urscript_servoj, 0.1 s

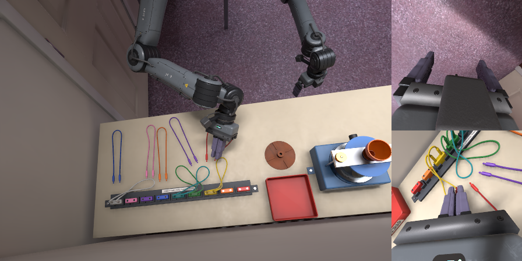R joints 30 42 -32 99 -58 -85 -32, 579 -383 825, 53 -53 -66, -82 -52 -24, 7. L joints 5 -1 -17 89 6 -94 12, 444 130 629, 0 0 -100, 0 -100 0, 94. Torso joints 339. Base. Camera 791 -454 1638, -37 5 -93, 43 89 -12
servoj([0.5164, 0.7302, -0.5660, 1.7338, -1.0158, -1.4883, -0.5499]) # right
rq_move(237) # right
servoj([0.0795, -0.0183, -0.3026, 1.5536, 0.1003, -1.6353, 0.2029]) # left
rq_move(0) # left
set_torso([0.339])
set_base([0.000, 0.000, 0.0000])

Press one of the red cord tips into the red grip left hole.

servoj([0.4799, 0.7072, -0.4823, 1.7600, -0.8447, -1.4477, -0.3587]) # right
rq_move(255) # right
servoj([0.0798, -0.0184, -0.3032, 1.5527, 0.1005, -1.6347, 0.2033]) # left
